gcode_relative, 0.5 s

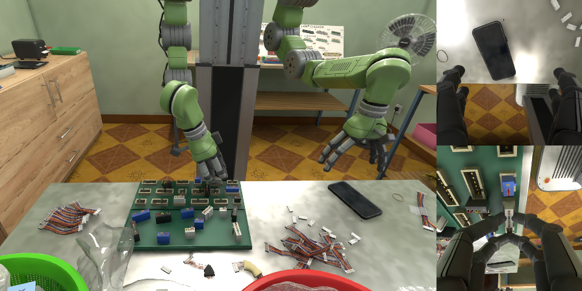R 434 -58 49, -1 41 -91, -100 1 2, 5, tips 19 -10 146, 18 11 146, -18 4 145, -18 -6 145. L 467 302 116, 0 0 -100, 0 -100 0, 126, tips 18 74 147, 18 -74 147, -18 -74 147, -18 74 147. Base. Camera 998 -105 490, -85 6 -51, 5 100 4

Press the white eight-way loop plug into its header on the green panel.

T1 G91 G1 X0.0 Y0.0 Z0.0 A0.0 B0.0 C0.0 S9.3
T1 M100 (thumb) -0.4 -28.6 14.8
T1 M100 (index) 2.0 40.4 24.8
T1 M100 (middle) 0.0 37.5 25.7
T1 M100 (ring) 0.0 -37.5 25.6
